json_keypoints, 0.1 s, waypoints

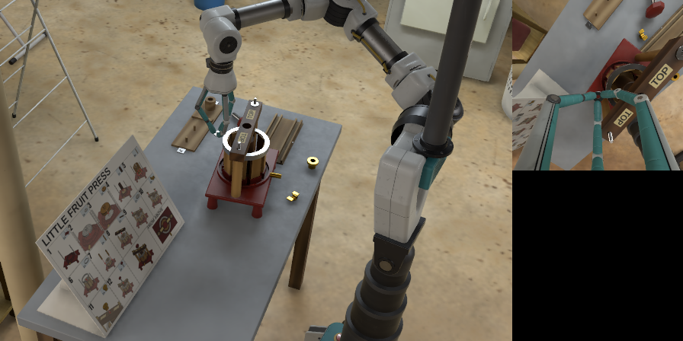R 558 -19 231, 1 0 -100, -92 -39 -1, 11, tips 0 -10 199, 12 6 199, -11 6 199. Base. Camera -194 1241 1378, 33 -67 -66, -87 -50 7
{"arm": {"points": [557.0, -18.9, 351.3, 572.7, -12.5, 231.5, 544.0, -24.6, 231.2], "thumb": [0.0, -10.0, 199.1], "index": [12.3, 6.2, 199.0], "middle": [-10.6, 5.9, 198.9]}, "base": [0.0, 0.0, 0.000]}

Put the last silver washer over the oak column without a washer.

{"arm": {"points": [488.4, 4.6, 403.5, 498.0, 9.4, 283.6, 479.7, 1.2, 283.5], "thumb": [0.0, -4.2, 196.6], "index": [3.2, 1.9, 196.0], "middle": [-2.1, 0.8, 195.7]}, "base": [-0.3, 0.1, -0.001]}
